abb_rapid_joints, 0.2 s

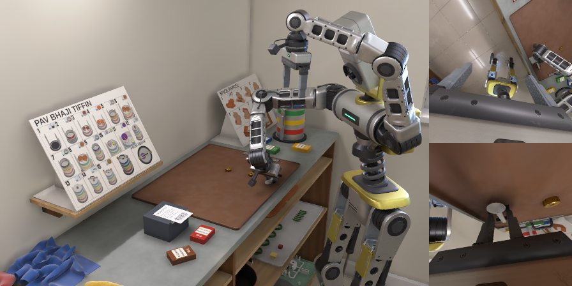R joints 86 29 -119 97 100 -101 23, 310 -226 26, -50 -50 -71, 71 -71 0, 26. L joints 158 13 -130 67 -26 106 -141, 389 109 507, 0 0 -100, 0 -100 0, 110. Torso joints 478. Base. Camera 1001 1452 928, -24 -89 -38, -97 26 0
T_ROB_R: MoveAbsJ [85.8,28.8,-119.2,97.2,100.3,-100.6,23.3], vmax, fine, tool0;
T_ROB_R: g_MoveTo 25.6;
T_ROB_L: MoveAbsJ [158.0,12.9,-129.8,67.1,-25.9,106.0,-141.0], vmax, fine, tool0;
T_ROB_L: g_MoveTo 110.0;
Set_torso [478.1];
Set_base [0.0,0.0,0.0];

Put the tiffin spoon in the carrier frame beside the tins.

T_ROB_R: g_MoveTo 0.0;
